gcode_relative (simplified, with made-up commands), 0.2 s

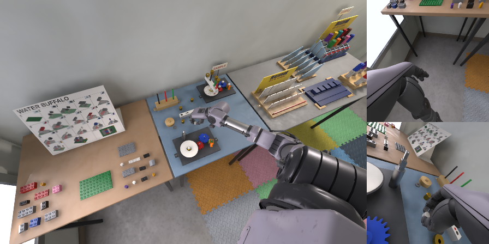R 421 -473 34, 6 1 -100, 96 26 6, 8, tips 16 37 123, 22 61 125, 5 60 124, -12 41 58, -27 39 53. L 77 287 52, -41 -34 -84, -86 -17 49, 96, tips 15 12 123, 26 -105 124, 5 -106 125, -16 -106 122, -40 -102 103. Base. Head -53 60. Camera 200 -53 856, 30 -40 -87, -80 -60 0

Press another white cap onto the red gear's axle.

T1 G91 G1 X-29.9 Y30.9 Z16.2 A0.2 B0.3 C-0.1 S0.0
T1 M100 (thumb) -0.1 1.0 -1.0
T1 M100 (ring) -0.1 0.3 -1.0
T1 M100 (little) -0.1 0.3 -1.2
